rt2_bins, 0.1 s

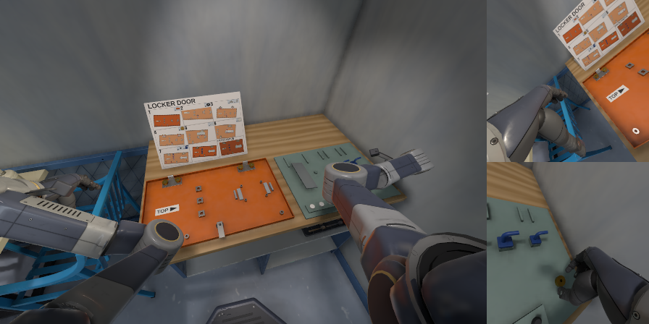R 480 -677 47, 0 0 -100, 69 -73 0, 20, tips 15 23 125, 15 71 126, 6 44 74, -10 40 66, -21 39 60. L 449 350 223, 0 0 -100, -100 0 0, 96, tips 15 12 123, 21 -106 124, 4 -106 125, -13 -107 122, -28 -104 102. Base. Camera 112 -17 667, 67 -13 -73, -19 -98 0

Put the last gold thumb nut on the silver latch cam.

0 128 128 126 128 128 128 202 128 128 128 128 128 128 128 128 128 128 128 128 128 128 128 128 128 128 128 128 128 0 128 128 128 128 128 128 128 128 128 128 128 128 128 128 128 128 128 128
